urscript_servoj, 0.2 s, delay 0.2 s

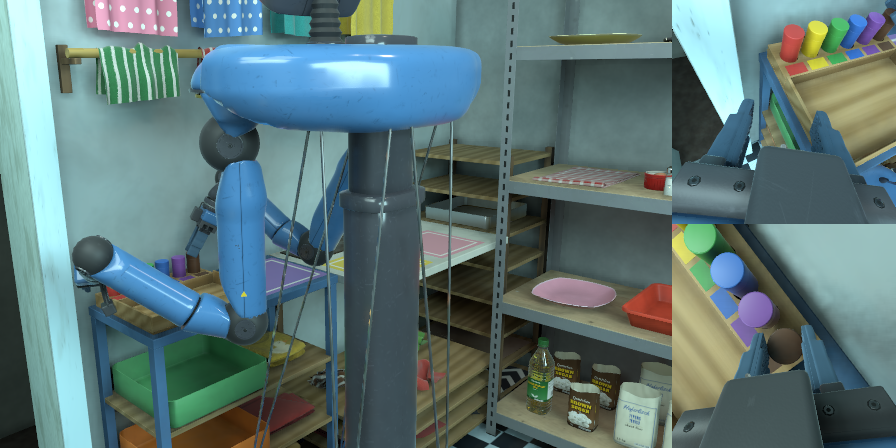R joints -14 21 106 23 -105 -37, 560 -9 828, 23 44 -87, 88 -47 -1, 36. L joints 53 -8 134 60 -104 -56, 404 332 856, 73 -43 -53, -51 -86 0, 60. Torso joints 518. Base. Camera -889 970 1323, 66 -71 -24, -74 -68 -1
servoj([-0.2463, 0.3729, 1.8497, 0.3981, -1.8348, -0.6469]) # right
rq_move(158) # right
servoj([0.9222, -0.1315, 2.3338, 1.0462, -1.8111, -0.9738]) # left
rq_move(92) # left
set_torso([0.518])
set_base([0.000, 0.000, 0.0000])

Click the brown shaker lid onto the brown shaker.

servoj([-0.2456, 0.3700, 1.8461, 0.3977, -1.8291, -0.6497]) # right
rq_move(125) # right
set_base([0.000, 0.000, -0.0001])
